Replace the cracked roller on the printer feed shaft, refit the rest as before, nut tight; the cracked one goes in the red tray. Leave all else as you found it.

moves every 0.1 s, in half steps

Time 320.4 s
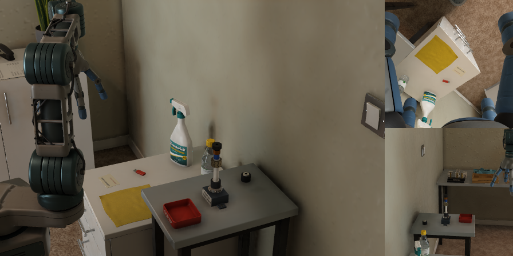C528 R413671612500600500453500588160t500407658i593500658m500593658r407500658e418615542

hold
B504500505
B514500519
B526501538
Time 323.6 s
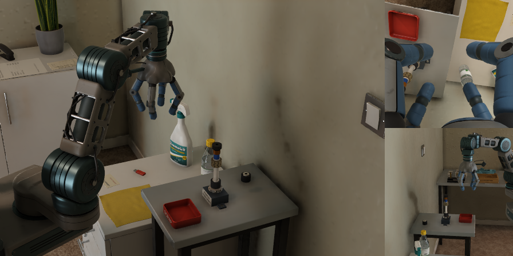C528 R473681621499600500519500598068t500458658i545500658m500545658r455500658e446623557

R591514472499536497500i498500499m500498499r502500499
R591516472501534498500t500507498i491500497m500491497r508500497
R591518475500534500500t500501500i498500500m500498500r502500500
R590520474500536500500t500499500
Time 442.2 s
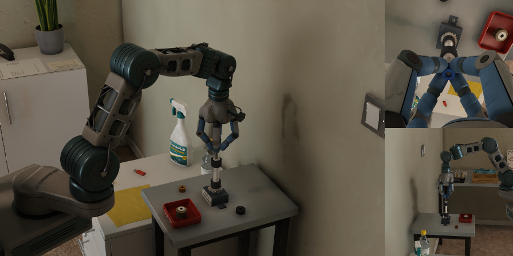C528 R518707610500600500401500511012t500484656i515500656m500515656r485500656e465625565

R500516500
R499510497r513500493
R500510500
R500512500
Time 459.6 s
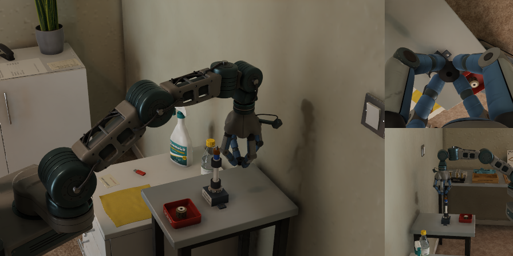C528 R535708593501600501410501457023t500480657i521500657m500521657r479500657e473645555

R484448516499486502500e502500504
R474448524500484500500e492466505
R458450540500480500500e484444511
R445468553500478500500e483462513
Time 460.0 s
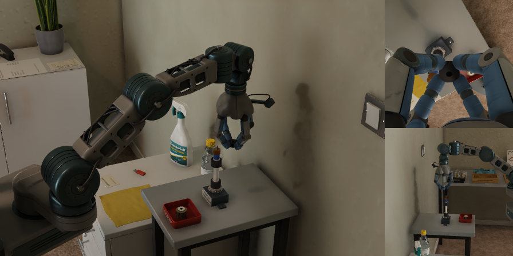C528 R528696600501600500417500444023t500480657i521500657m500521657r479500657e472641556

R443492557499478502500e486482520
R450512549501478503500e487502518
R461526538501478503500e497516512
R479530520502478501500e507526504
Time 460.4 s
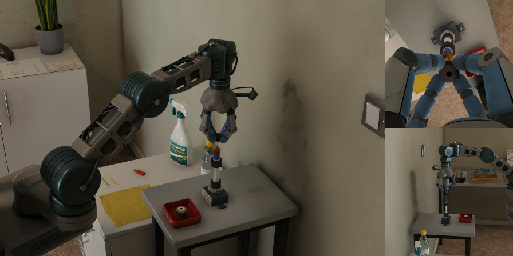C528 R518698610500600500427500432023t500480657i521500657m500521657r479500657e470642560

R492528505502482501500
R500520500500490500500
R500506500500496500500
hold
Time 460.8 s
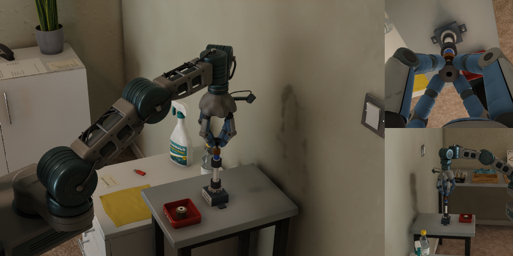C528 R518701610500600500432500427023t500480657i521500657m500521657r479500657e471646560

hold
R502502501
hold
R503504502
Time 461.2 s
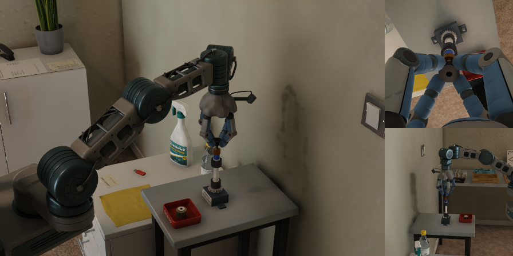C528 R518702610500600500432500427023t500480657i521500657m500521657r479500657e471645560

R502506501
R502508501
R500508500
R500508500
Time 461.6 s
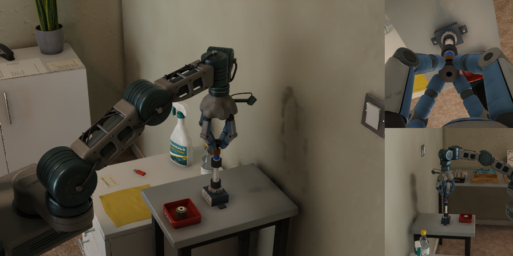C528 R518703610500600500432500427023t500480657i521500657m500521657r479500657e472647560

R500508500
R500508500
hold
hold
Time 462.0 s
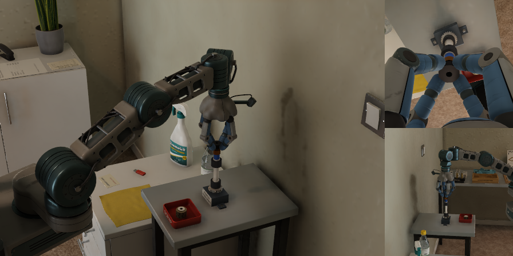C528 R518704610500600500432500427023t500480657i521500657m500522657r479500657e472648560

R500502500500516500500
R500502500500536500500
R501502498500566500500
R501502498500592500500
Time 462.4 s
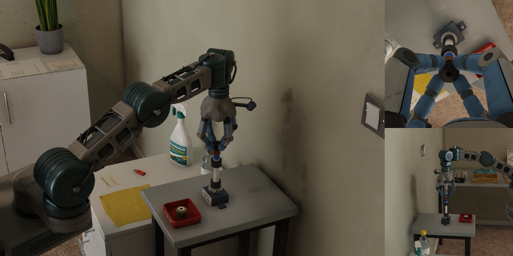C528 R518704610500600500411500455022t500480657i521500657m500521657r479500657e470648560

R501502498500604500500
R501502498500606500500
R499502497500608500500
R499502497500608500500t500508497i486501493r513501494
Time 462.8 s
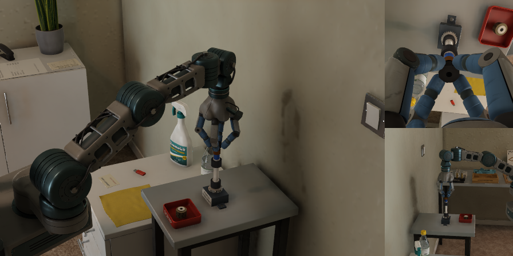C528 R518704610500600500402500521022t500480657i521500657m500521657r479500657e467648560

R499502497500608500500
R499502497500608500500e498502499
R499502497499608502500
R498502496499608502500
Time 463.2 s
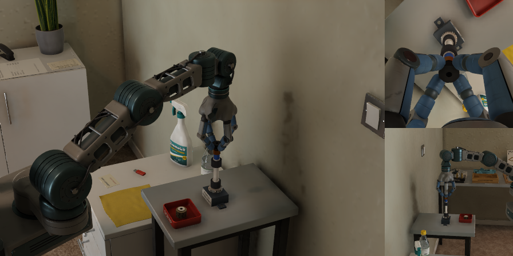C528 R518704610500600500455500589022t500480657i520500657m500522657r479500657e466648561

R497502498500608500500
R497502498500608500500
R497502498499608502500e500508500
R497502498499606502500
